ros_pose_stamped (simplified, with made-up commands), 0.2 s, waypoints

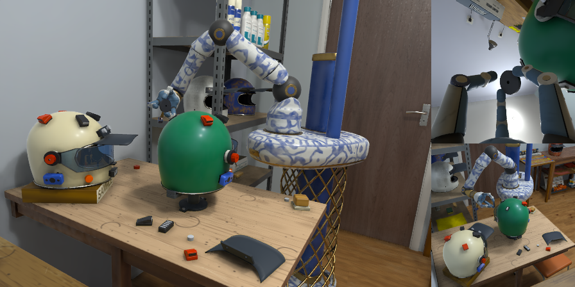R 544 -95 328, 53 84 -11, -83 54 14, 38, tips 0 -20 143, 28 11 146, -28 12 146. Base. Camera 908 915 429, -49 -84 -21, -87 49 5
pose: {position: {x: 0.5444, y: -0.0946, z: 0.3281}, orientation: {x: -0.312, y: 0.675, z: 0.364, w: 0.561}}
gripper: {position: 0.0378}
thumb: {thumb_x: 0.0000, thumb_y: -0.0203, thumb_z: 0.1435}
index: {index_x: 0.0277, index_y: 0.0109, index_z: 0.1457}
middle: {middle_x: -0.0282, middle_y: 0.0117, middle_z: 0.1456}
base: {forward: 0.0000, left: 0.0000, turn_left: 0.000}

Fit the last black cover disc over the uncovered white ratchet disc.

pose: {position: {x: 0.5420, y: -0.1162, z: 0.2785}, orientation: {x: -0.366, y: 0.628, z: 0.359, w: 0.586}}
gripper: {position: 0.0228}
index: {index_x: 0.0163, index_y: 0.0094, index_z: 0.1426}
middle: {middle_x: -0.0175, middle_y: 0.0102, middle_z: 0.1428}
